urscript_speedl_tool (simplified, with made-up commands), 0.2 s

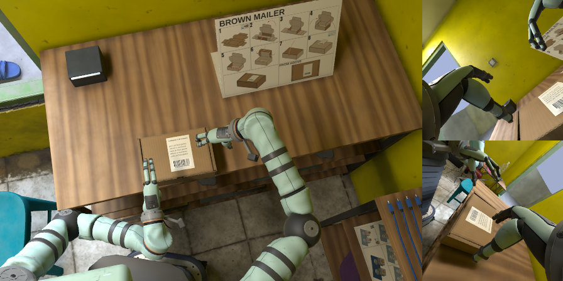R 27 1120 356, -8 100 1, -99 -8 9, 81, tips 13 -8 104, 18 87 105, 4 87 105. L -156 1124 268, -13 55 83, 11 84 -53, 81, tips 13 9 104, 18 -87 105, 3 -87 106. Base. Camera 1296, 1 95 31, 100 -2 0

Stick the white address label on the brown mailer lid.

halt
